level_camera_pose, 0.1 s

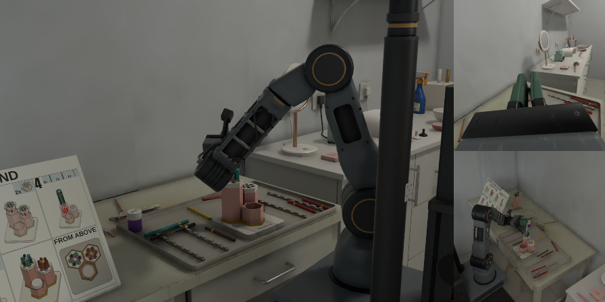R 3 277 1252, 20 -23 95, 98 0 -21, 9. Base. Camera 537, -1 25 97, 100 2 0
R501569563520477595598500479009 B500500500

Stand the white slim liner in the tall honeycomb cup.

R501579563520477595598499479007
